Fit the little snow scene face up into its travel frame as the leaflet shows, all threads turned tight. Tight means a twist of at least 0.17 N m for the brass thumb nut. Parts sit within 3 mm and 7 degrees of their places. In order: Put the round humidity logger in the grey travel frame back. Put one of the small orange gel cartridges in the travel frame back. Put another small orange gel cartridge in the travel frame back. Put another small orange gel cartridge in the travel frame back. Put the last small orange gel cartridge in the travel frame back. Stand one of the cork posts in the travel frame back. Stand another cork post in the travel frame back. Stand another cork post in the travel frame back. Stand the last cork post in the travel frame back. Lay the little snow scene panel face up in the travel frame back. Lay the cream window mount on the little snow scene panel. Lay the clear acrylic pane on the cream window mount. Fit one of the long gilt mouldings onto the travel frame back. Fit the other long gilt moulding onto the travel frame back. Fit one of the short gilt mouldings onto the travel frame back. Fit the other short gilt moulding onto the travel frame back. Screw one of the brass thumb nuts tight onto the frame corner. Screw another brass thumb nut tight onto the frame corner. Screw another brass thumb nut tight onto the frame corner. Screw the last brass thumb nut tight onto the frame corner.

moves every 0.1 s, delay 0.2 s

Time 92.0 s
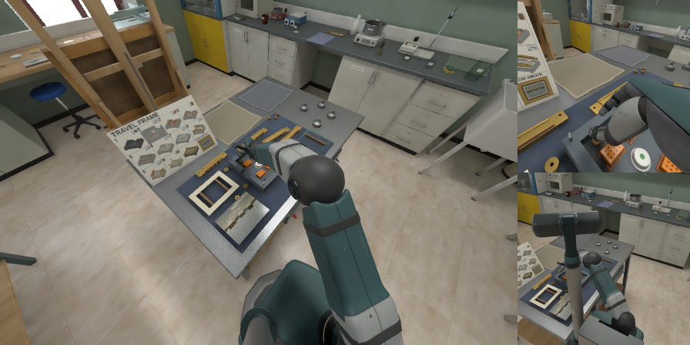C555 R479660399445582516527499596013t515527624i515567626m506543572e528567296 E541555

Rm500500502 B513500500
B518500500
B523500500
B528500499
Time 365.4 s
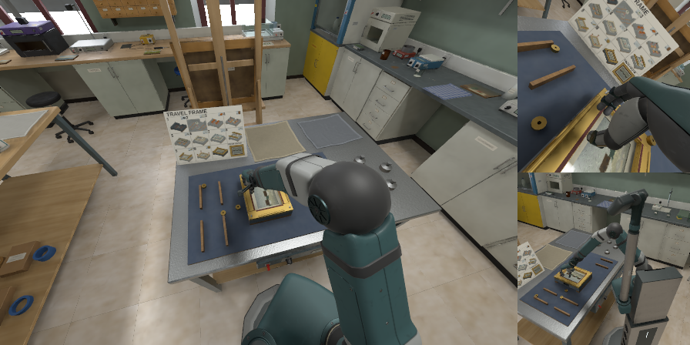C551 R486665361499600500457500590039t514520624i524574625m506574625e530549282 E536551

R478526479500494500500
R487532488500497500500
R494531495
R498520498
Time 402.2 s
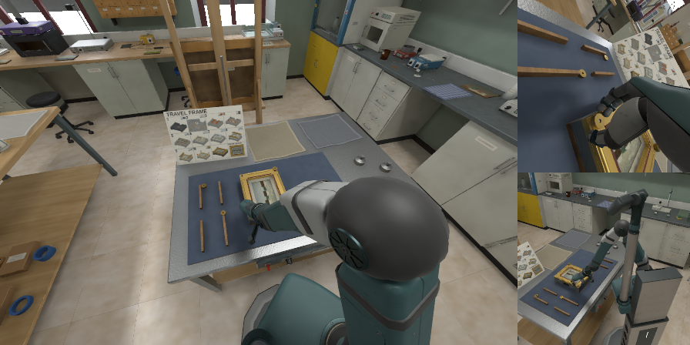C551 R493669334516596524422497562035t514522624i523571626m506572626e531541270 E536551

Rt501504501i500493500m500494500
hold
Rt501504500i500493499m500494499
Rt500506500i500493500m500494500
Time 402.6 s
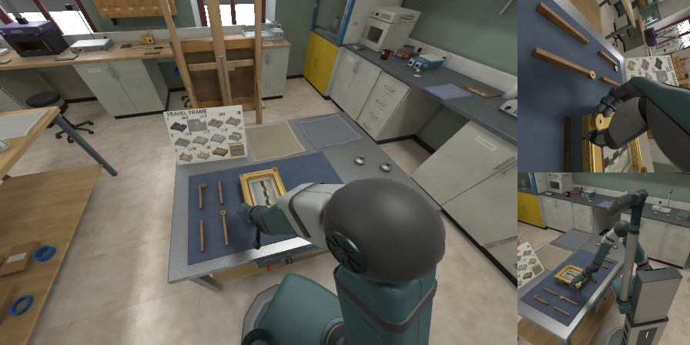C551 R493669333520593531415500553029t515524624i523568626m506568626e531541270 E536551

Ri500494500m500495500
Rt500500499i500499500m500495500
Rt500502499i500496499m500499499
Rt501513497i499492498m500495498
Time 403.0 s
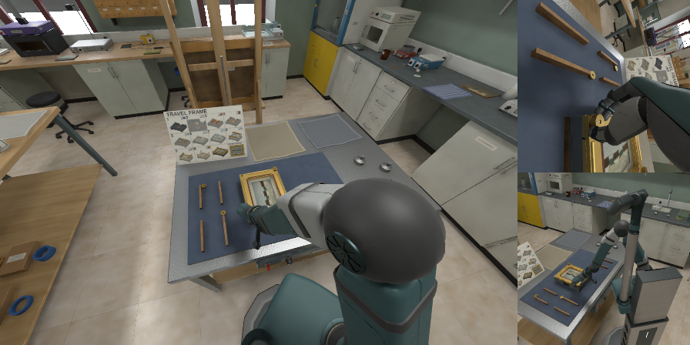C551 R493669333520593531415500553021t515526625i524562626m506562626e531541270 E536551

Rt502523494i498487496m500491496
Rt502526492i498486495m499489495
R500500500500501501500t502525491
R500499501495507504500t502526491i497485495m499488495
R501499502490514507500t503526491
R502499503489519509500
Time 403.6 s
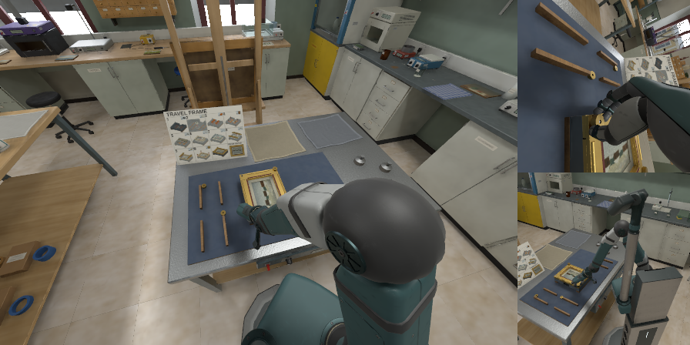C551 R493669333519594530416499555016t515529624i525560626m506561625e531541270 E536551

R502499504489521511500t506528489i497486494m500487494
R503499503489522512500
R503499503490522512500
R503499502492521512500t510528490
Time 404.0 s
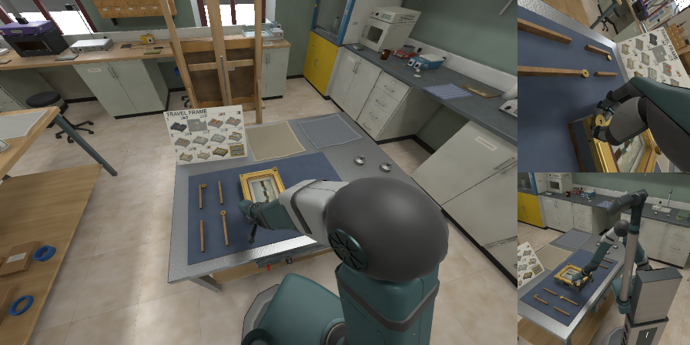C551 R493669333510599509435500576016t511529624i525558626m506561625e532541271 E536551

R503499502494518510500
R503499501497511506500t514528490m499486494
R502499500499504502500
hold
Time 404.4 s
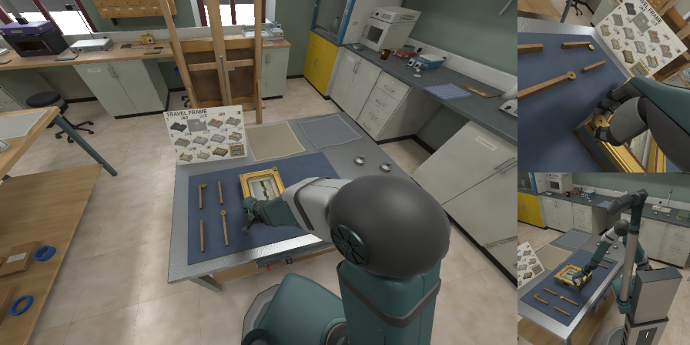C551 R493669334495600498458500591015t508530624i525558625m507562625e533541271 E536551

hold
hold
Rt512529489i496487495
hold
hold
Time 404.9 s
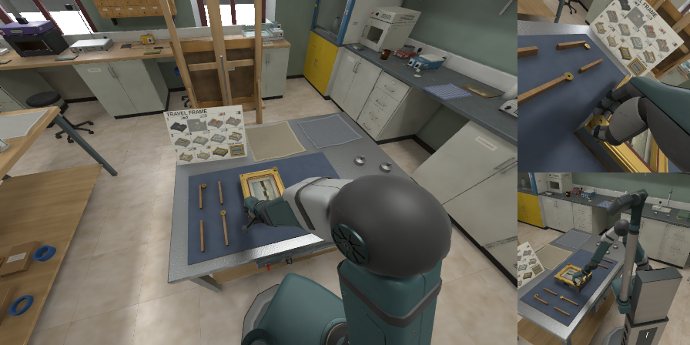C551 R493669334495600498459500591016t512529624i525558625m507562625e533541271 E536551

hold
hold
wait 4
Rt511529488i496485494m498485493
Rt509522493i497489496m499488495
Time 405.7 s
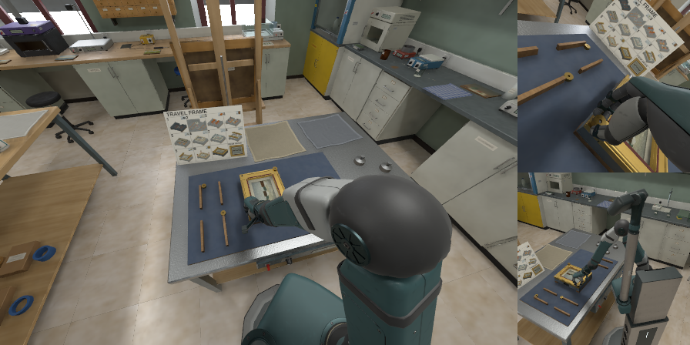C551 R493669334495600498459500591016t514529624i524558626m507562625e533541271 E536551

Rt503508499i499496499m500496499
Rt500499500i501501500m501501500
Rt500497500i500503500m500503500
Rt500495500i500505500m500505500
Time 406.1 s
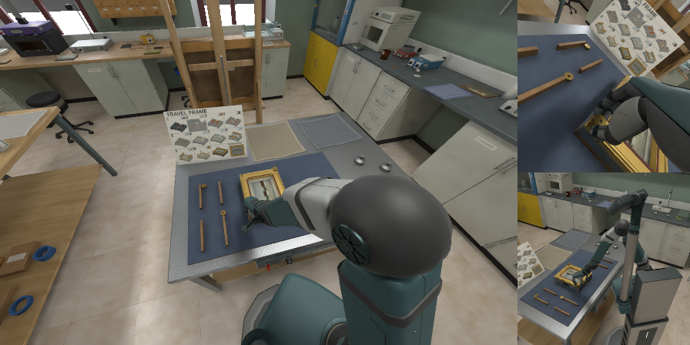C551 R493669334495600498459500591018t514528625i525560626m507563626e533541271 E536551

Rt500491499i500512499m500510499
Rt501495500i499512499m500507500
Rt501499500i499506500m500503500
hold
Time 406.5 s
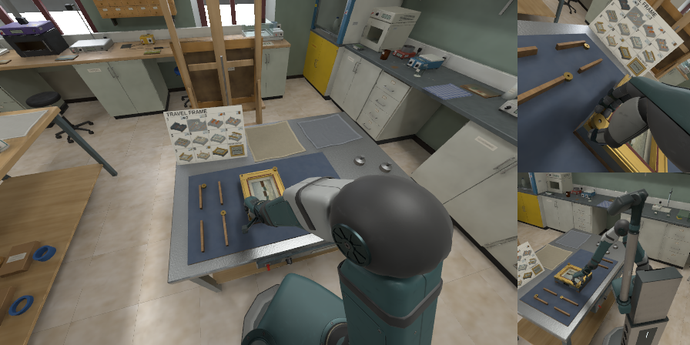C551 R493669334494600497459500591037t515521624i524572625m507572625e533541271 E536551

hold
Ri500499500
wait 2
R499500500503492496500
R498500499507484491500
R498500498508480489500
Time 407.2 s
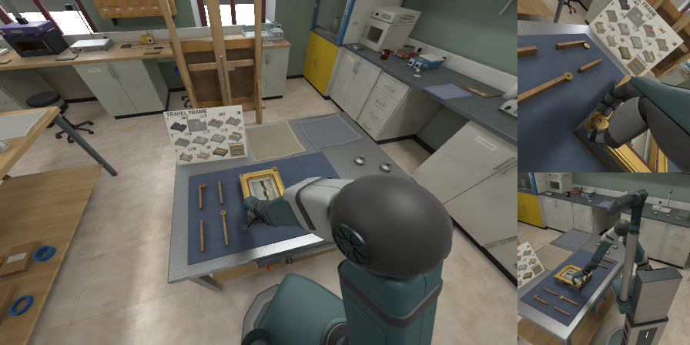C551 R493669334497600499456500590035t515522625i524572626m507571625e533541271 E536551

R498500498508481489500
R498500498509481489500
R498501498508482490500
R499500499505489493500
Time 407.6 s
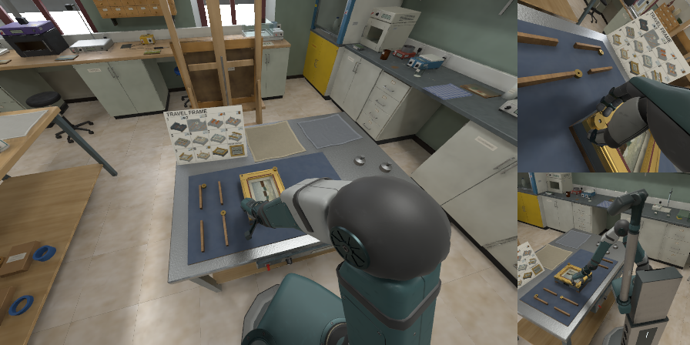C551 R493669334510599511434499575035t515522625i524572626m507571625e532541270 E536551

Rt500506500i500494500m499495500
R500500500
R500500499500500500500t500505500i500494500m500495500
Ri500494500m500495500
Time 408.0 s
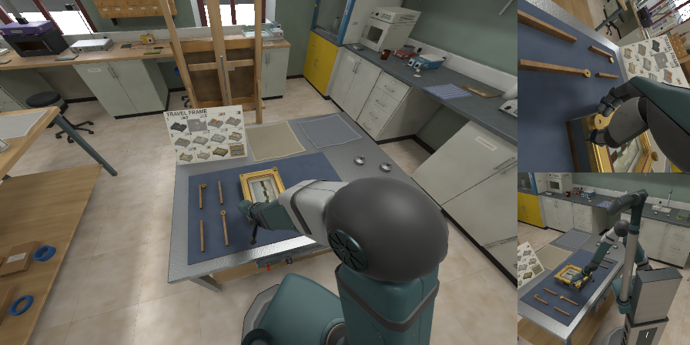C551 R493669334516597519425500566027t515526625i524567626m506568625e531541270 E536551

Rt500500499i500494500m500495500
Ri500494500m500495500
Ri500498499m500495500
Ri500497499m500499500
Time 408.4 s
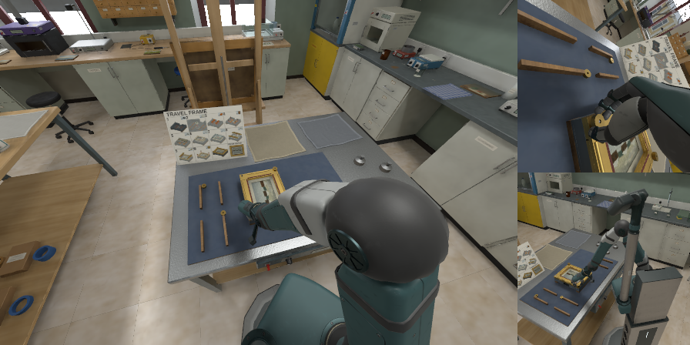C551 R493669334516597519424500565021t515526624i524562626m506562625e531541270 E536551

Rt501511498i499493498m500496498
Rt502521495i498488497m499492496
R500500500499501501500i498489496
R501500501496507504500i498488496m500491496
R501500502493514507500
R502500502491518510500t503519494m500491496
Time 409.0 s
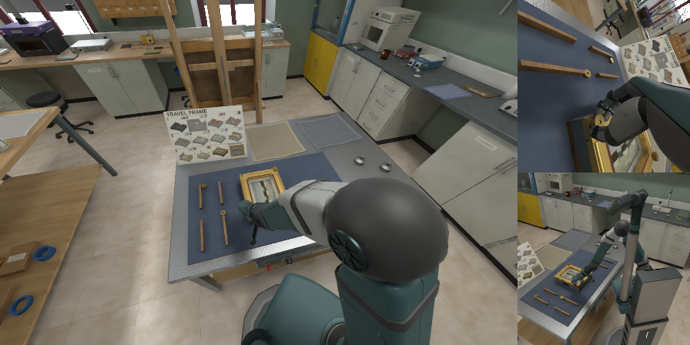C551 R493669334515597517426500567017t514528624i524560626m506561625e532541270 E536551

R503500502491521511500
R503500502492522512500t506521494m499490496
R503500502493521513500t507523492i496488495m499488495
R503500501494520512500t509525491i496487495m499487494
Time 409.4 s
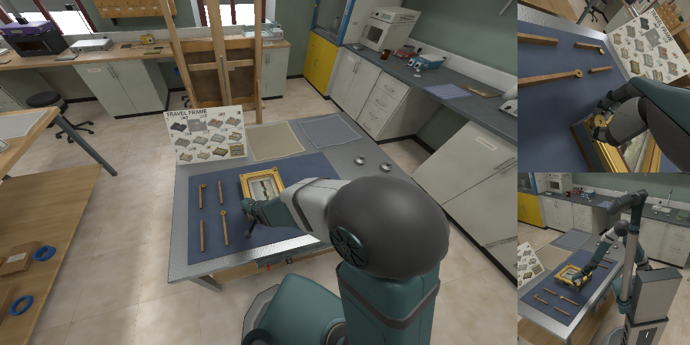C551 R493669334501600500450500587016t511529624i525558626m507561625e532541271 E536551

R503500501496517511500t511527491i497487495
R503500501498511507500t513526491m499486494
hold
hold
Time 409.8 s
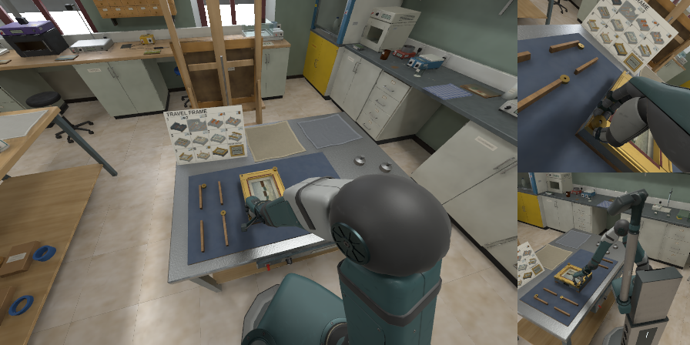C551 R493669334485599496472500596015t510529624i525557625m507562625e533541272 E536551

hold
Rt512527490i496487495
hold
hold
hold
Rt513527490i496486494
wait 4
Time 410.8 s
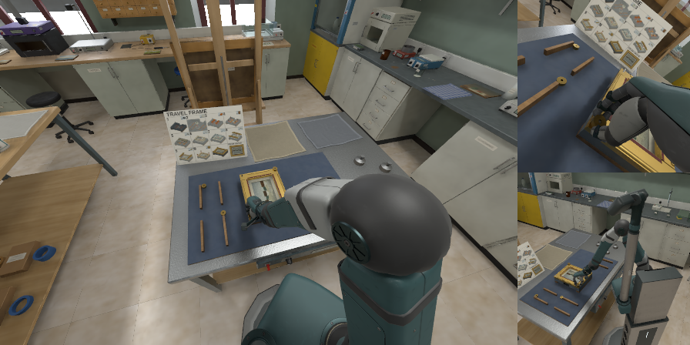C551 R493669334485599496472500596016t513528624i525558626m506562625e533541271 E536551

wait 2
Rt510521493i497489496m499489495
Rt504507499i499496499m500496499
Rt500499500i500501500m500501500
Rt500497500i500503500m500503500
Rt500496500i500505500m500505500
Rt502492500i501514499m500510500
Rt502494500i499512499m500511500
Rt502498500i499507500m500509500
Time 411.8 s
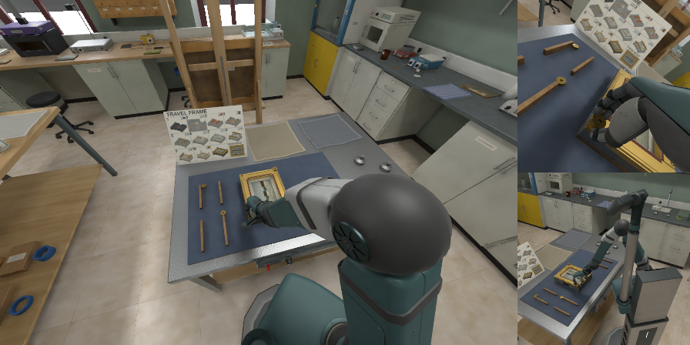C551 R493669334485599496472500596028t513523624i525565626m506567625e533541272 E536551

Rt501502500m500504500
Rt501502500i499500500m500499500
Ri499500500m500497500
Rm500497500
hold
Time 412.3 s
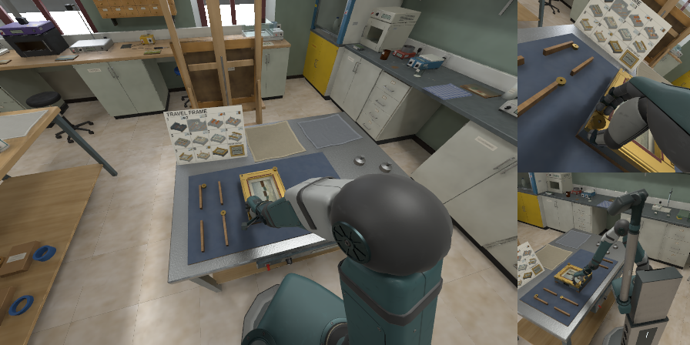C551 R493669334485599496472500596035t515522624i524571625m506574625e533541271 E536551

R501500500500499499500i499500500
R500500499503491494500
R499500499507483490500
R498500499509480488500
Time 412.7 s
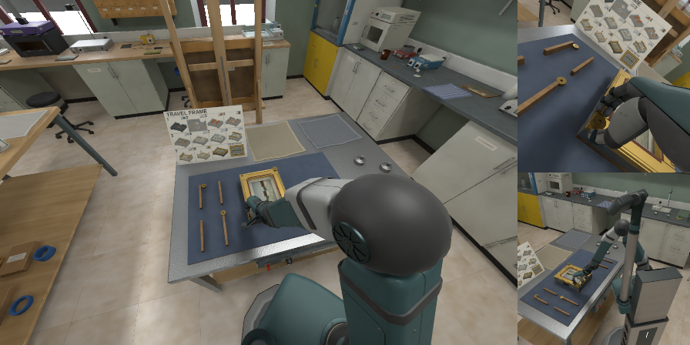C551 R493669334488599497467499594035t515522624i523571625m506572625e533541271 E536551

R498500498509479487500
R498500498509478487500i501500500
R497500498509479487500
R498501497509479487500
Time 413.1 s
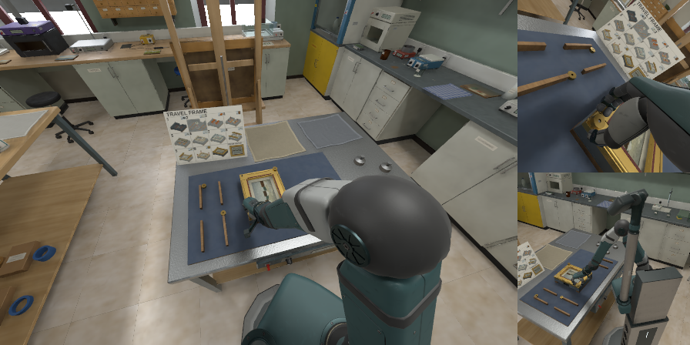C551 R494669334504600507443496582035t515522624i523571625m506572625e532541271 E536551

R498501497508481488500
R499500498505488492500
R499500500t500504500i500495500m500496500
hold
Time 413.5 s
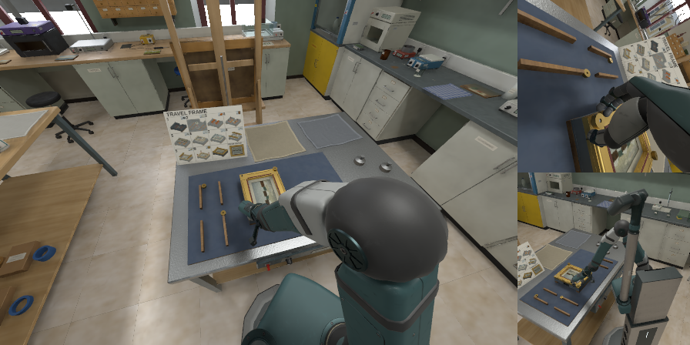C551 R493669333518596523420500561035t515522624i524571625m506572625e531541270 E536551

R500500500500500500500t500504500i500495500m500496500
Rt500504500i500495500m500496500
Rt500504500i500495500m500496500
Rt500501500i500495500m500496500
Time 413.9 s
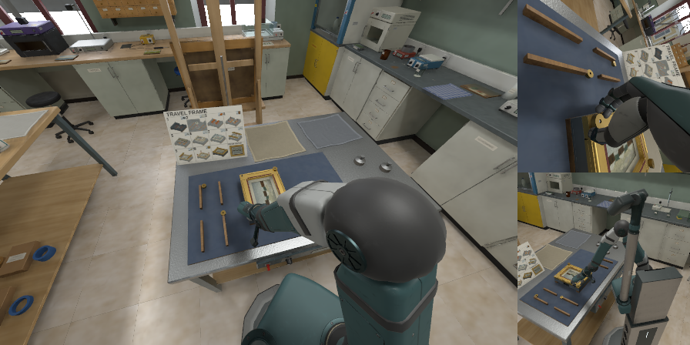C551 R493669333518595524420500560025t515527624i524565625m506567625e531541270 E536551

Rt500499500i500499500m500496500
Rm500496500
Rt500499500m500496500
Rt501505499i499497499m500499499
Rt501515496i498492498m500495497
Rt502521494i498490497m500492496
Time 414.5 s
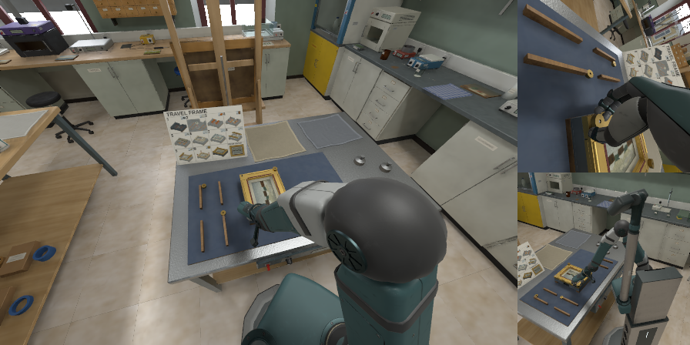C551 R493669333518595524420500560018t515528624i524562625m506562625e531541270 E536551

R500500500500501501500t502519495
R501499501496507504500i499490497m499492497
R501499502492514507500
R501499503490519510500i498490497
R502499503490522512500t503521493i498490496m500490496
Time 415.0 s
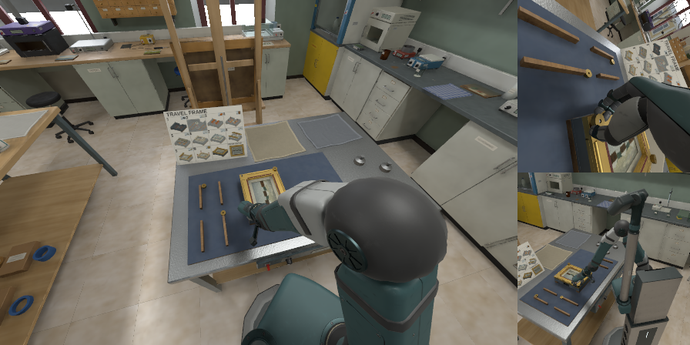C551 R493669334514598514429500571017t514529624i525560625m506561625e532541270 E536551

R503499502490522512500t504519494i498491497m500491497
R503499502492522512500t506522493i498490496m500490496
R503500501493520512500t508524491i497489496m499489495
R503500501495518511500t510526491i497488496m499488495
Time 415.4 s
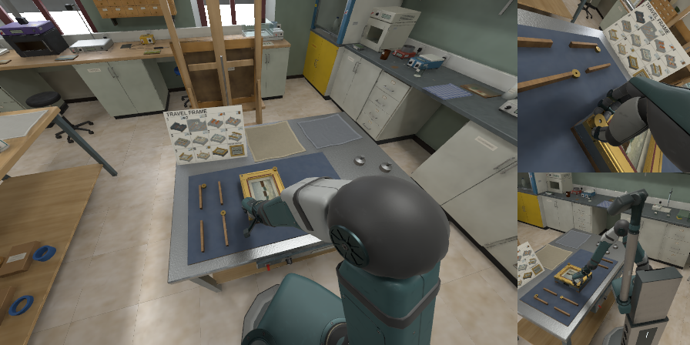C551 R493669334497600499455500589016t510530624i525560625m507561625e533541271 E536551

R503500501497511507500t511525491m499487494
Rt513525491
hold
hold
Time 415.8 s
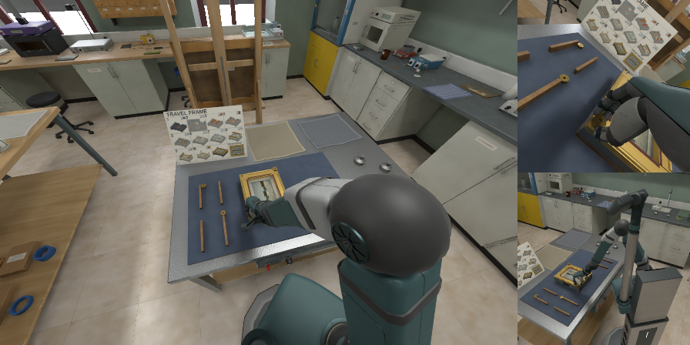C551 R493669334489599496467500594015t508531623i524560625m506561625e533541271 E536551

Rt514525491i497487495
hold
Rt515525491
hold
Rt516525491
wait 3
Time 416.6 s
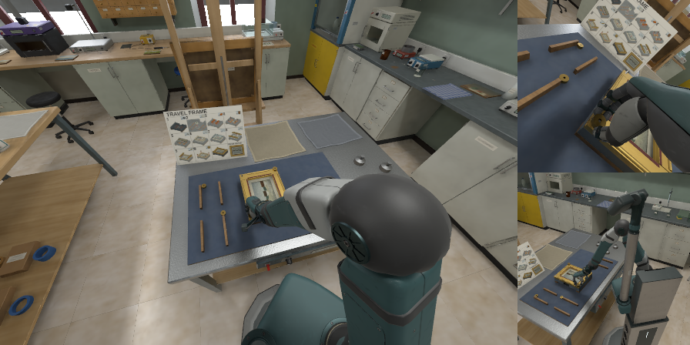C551 R493669334489599496467500594015t510530623i525560625m506561625e533541271 E536551

Rt516526490i496486494
hold
hold
Rt508520493i498490496m499491496
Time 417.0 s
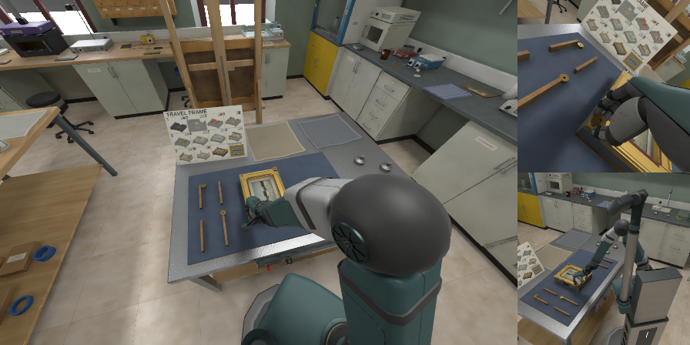C551 R493669334489599496467500594016t516529624i524560625m506561624e533541271 E536551

Rt495504499i500497499m500497499
R503499499t489491502i501503501m500502501
Rt489490502i500505501m501504501
Rt491490501i500506500m500505500
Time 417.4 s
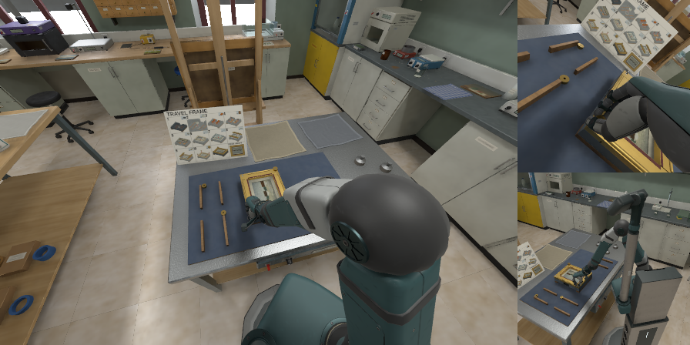C551 R493669334489599496467500594013t527533623i524559625m506562625e533541272 E536551

Rt493491500i500511500m500509500
Rt496495500i500510500m500507500
Rt498498500i500506500
Rt500501500i500501500
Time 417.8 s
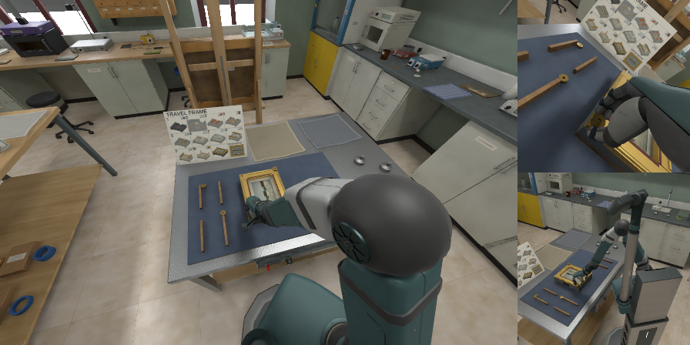C551 R494669334489599496467500595032t516522624i524569625m506569625e533541271 E536551

hold
hold
R500493500
R499485500t500498500i500504500m500503500
R493479502501496498500i500503500
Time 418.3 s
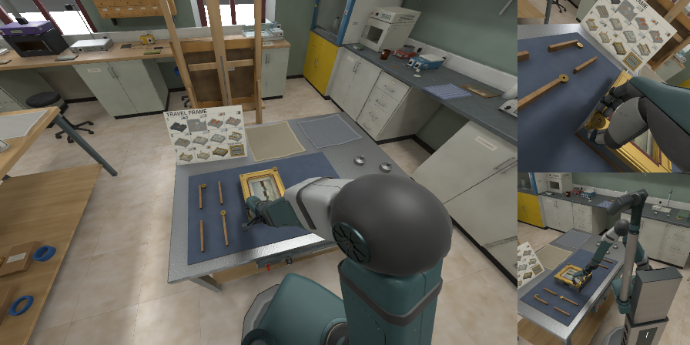C551 R494668334489599496467500595034t515522624i524571625m506571625e534540270 E536551

R484479504503491496500
R470493508505484494500
R459510510506479491500
R454520511507477490500
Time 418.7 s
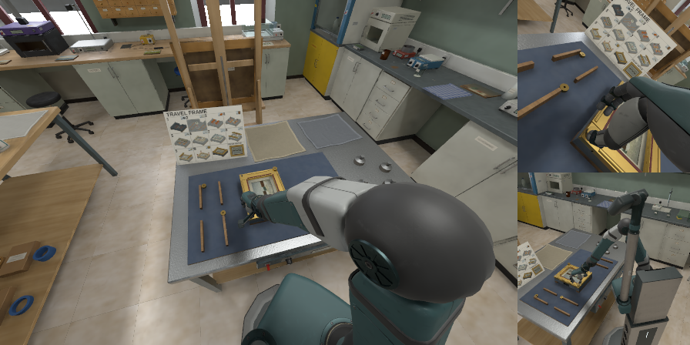C551 R487662336494600499455498589039t515520624i524574625m506574625e533539268 E536551

R453521511508477491500
R454520510508477491500
R456521509508479492500
R468526506506485494500
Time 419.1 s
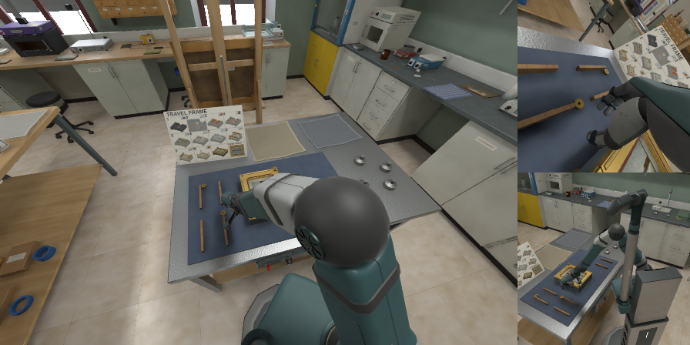C551 R468670341508599510427499569039t515520624i524574625m506574625e521548276 E536551

R482528503504491497500
R492518500
R498507499
hold
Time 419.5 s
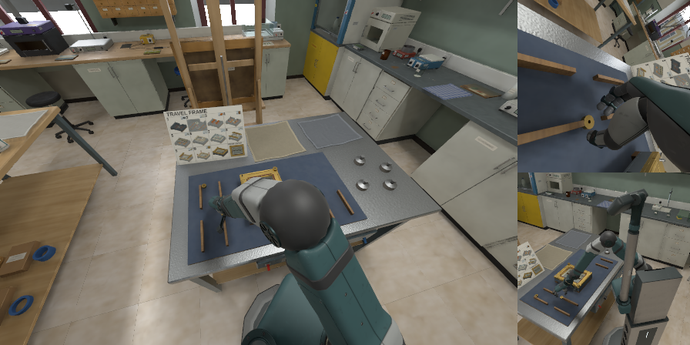C551 R459680344512598517417500556039t515520624i524574625m506574625e513557281 E536551

hold
R500506500
R499512500
R500513500
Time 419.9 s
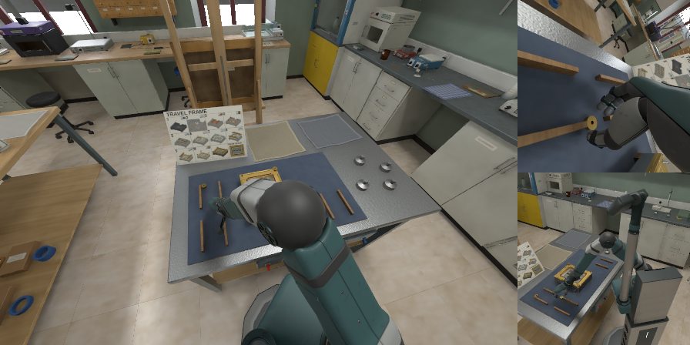C551 R459681344511598517418500557039t515520624i524574625m506574625e513558282 E536551

R500510500
R500505500
hold
Rt500505500i500496500m500496500
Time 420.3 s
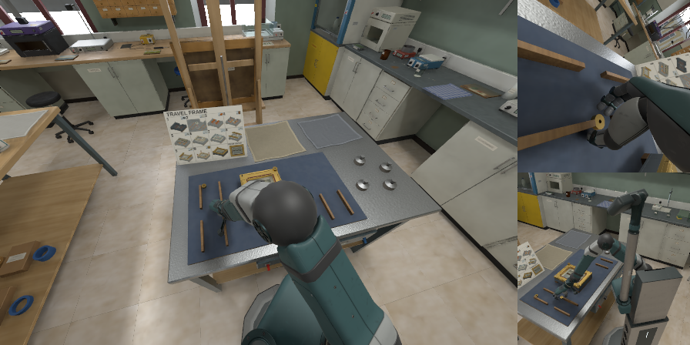C551 R459685344511598517418499557039t515520624i524573625m506574625e511561283 E536551

R501501500
Ri500496500m500496500
Rt500504500i500495500m500496500
Rm500496500
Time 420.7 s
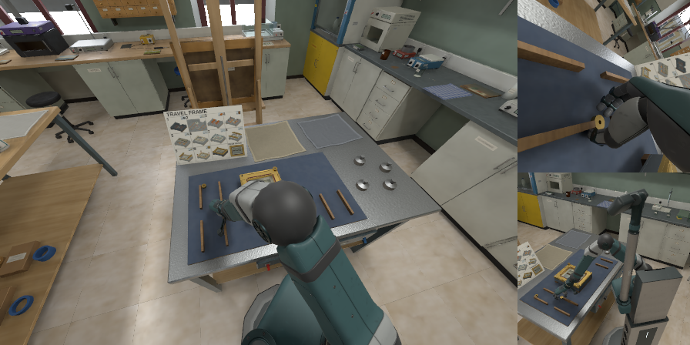C551 R459685344511598518418499557031t515525624i524572625m506570625e511560283 E536551

Rt500499500i500494500m500496500
Ri500493499m500496500
Rt500498500m500496500
Ri500493499m500496500
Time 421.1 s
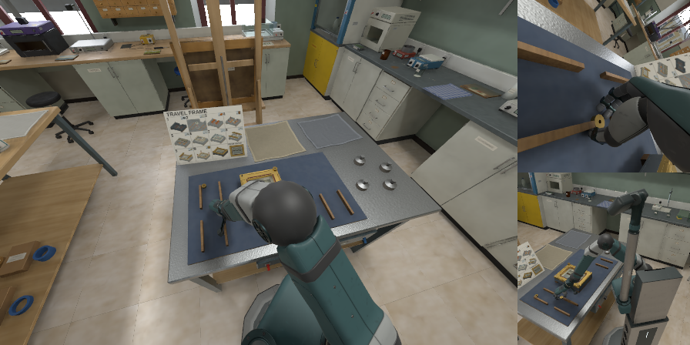C551 R459685344511598518418499557027t515525624i524568626m506565625e511560283 E536551

Ri500495500m500496500
Ri500495500m500496500
Ri499494500m501496500
Ri499493499m500495500
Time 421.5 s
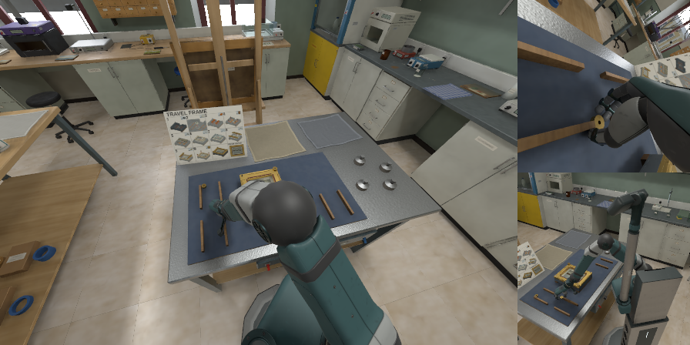C551 R459685344511598518418499557024t515524624i524566626m506561625e511560283 E536551

Ri499492499m500501500
Ri500492499
hold
Ri500493499
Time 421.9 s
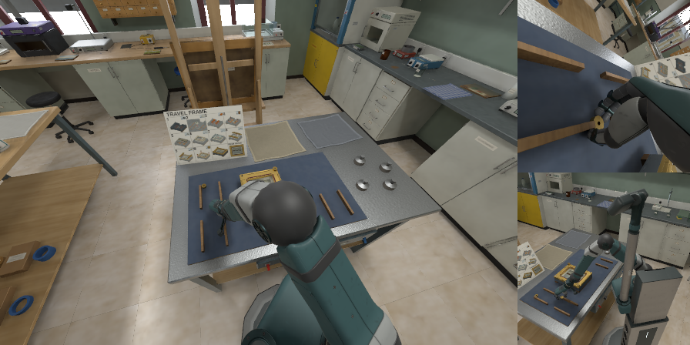C551 R459685344511598518418499557022t515523624i524560626m506561625e511560283 E536551

hold
Rt501506499i499496498m500498499
Rt501510498i498496498m500496498
Rt501513498i498494498m500495498
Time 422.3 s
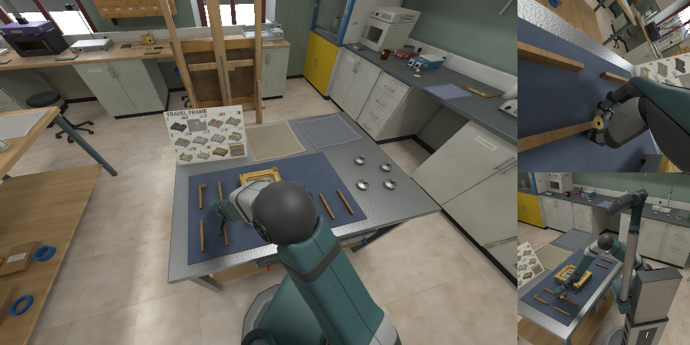C551 R459685344511598518418499557021t515523624i525558626m506560625e511560283 E536551

hold
hold
hold
hold
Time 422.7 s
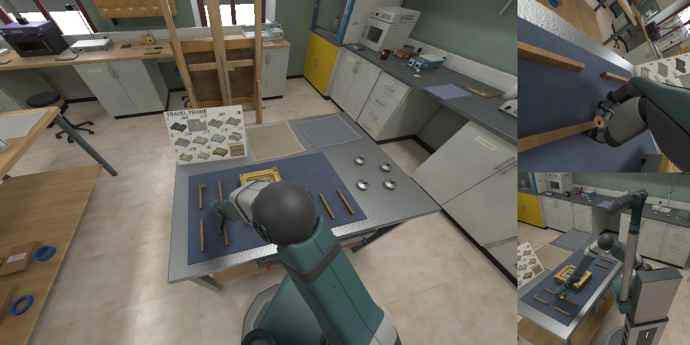C551 R459685344511598518418499557018t515526624i524559626m506559625e511560283 E536551

R504482507500501499500
R508463516500503500500
R514463530500507501500
R520476541499509501500t501509498
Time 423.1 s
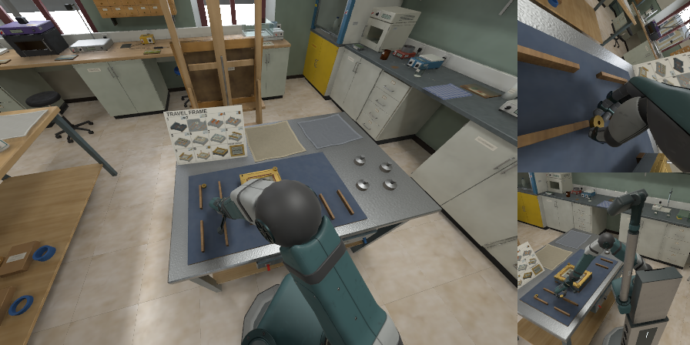C551 R461675348511598517419499559018t515526624i524559626m506560625e514556282 E536551

R522484549499510500500t501510497i499493497
R522486550500509501500
R523485549501509501500
R524485550501509501500
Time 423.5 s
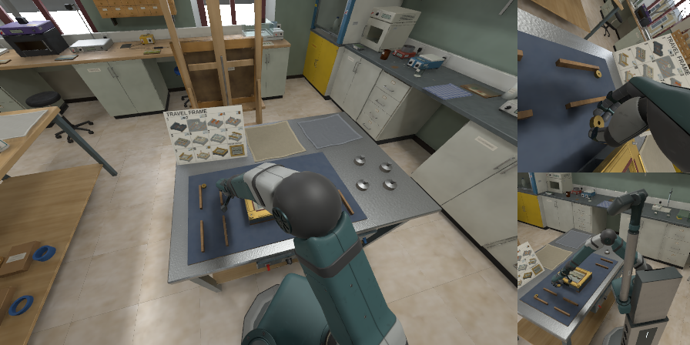C551 R469669366513598515428499569018t514526624i524558626m506559625e520557286 E536551

R524486550500509501500
R522487546500508501500
R515491529
hold
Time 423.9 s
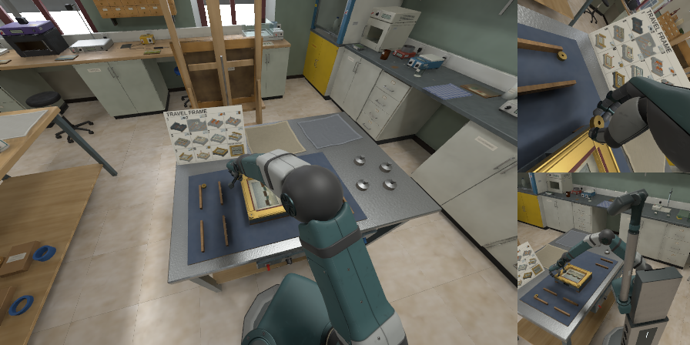C551 R479663388513598513438498578018t514526624i524558625m506559625e524562293 E536551

R501499501501500500500t502509499i499494499
Rt502507499i499495499m500497499
R501500500
R501505499501500500500
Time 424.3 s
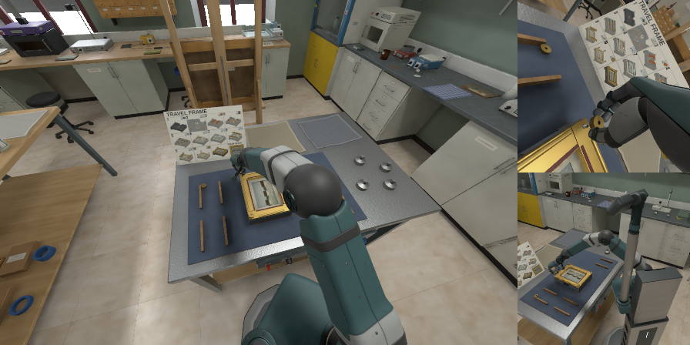C551 R479662389513598513438498578019t515525624i525558626m507559625e525563294 E536551

R500509499501499500500
R500510499
R500508499
R500507499
